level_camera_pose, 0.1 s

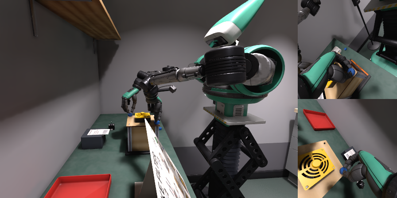R -110 257 892, 2 100 1, -86 2 -51, 8, tips 15 36 124, 23 58 126, 6 59 126, -10 40 66, -21 39 60. L 41 264 768, -1 100 0, -27 -1 -96, 9, tips 15 -34 125, 24 -60 126, 6 -57 124, -10 -40 66, -21 -39 60. Base. Camera 450, 0 21 98, 100 0 0
R473564473502600501414502449008t500500500i500500500m500500500r500500500l500500500 L510566442499600500473499404009t500500500i500500500m500500500r500500500l500500500 B500500500

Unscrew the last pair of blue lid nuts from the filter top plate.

R472564473501600502401502489008t500501499i501500500 L510568441500600499515499401008t500499500i500501501m500497503
